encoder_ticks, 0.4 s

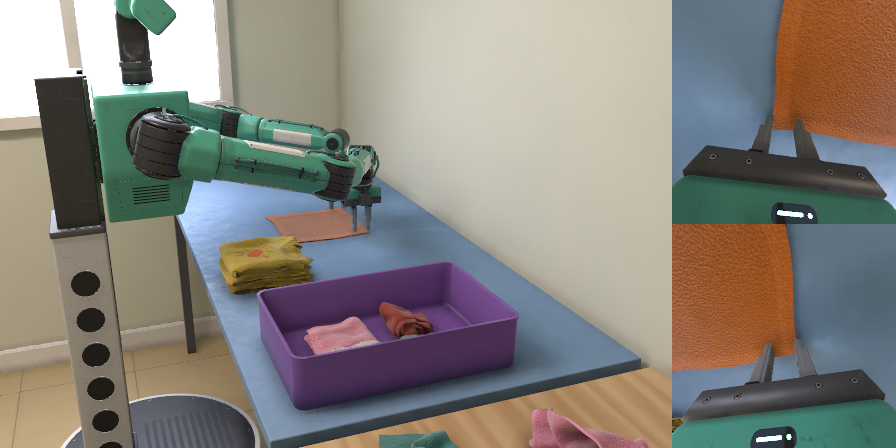R joints 73 -1 -88 59 74 -84 -29, 651 92 22, -1 0 -100, 100 -1 -1, 30. L joints 65 44 -75 83 73 -85 -53, 654 307 23, 0 0 -100, -100 0 0, 30. Torso joints 633. Base. Camera -58 -1732 740, 31 89 -34, 94 -33 -2
2882,2034,1048,2722,2895,1095,1723,30,2789,2548,1195,2992,2875,1078,1447,30,633,0,0,2048

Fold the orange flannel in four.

2878,2032,1047,2716,2892,1100,1720,30,2786,2546,1194,2989,2872,1081,1447,30,633,0,0,2048
